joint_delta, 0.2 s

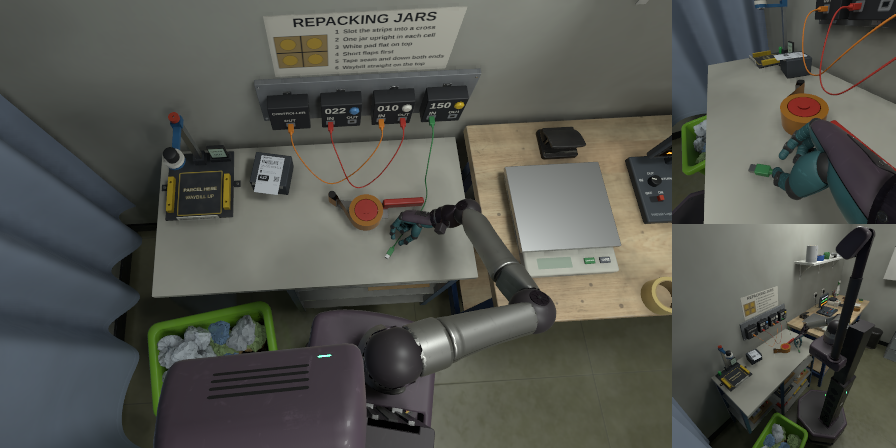R joints 64 105 63 78 -42 63 -54, 434 -22 43, -53 32 -78, 52 85 0, 4, tips 16 33 123, 16 62 123, 6 43 73, -10 40 65, -21 40 59. Torso joints 865. Base. Camera 19 106 1353, 31 5 -95, 15 -99 0

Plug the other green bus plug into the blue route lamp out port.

R523511474537486461504510t500492502i499506502m500500501r500500501l500500501
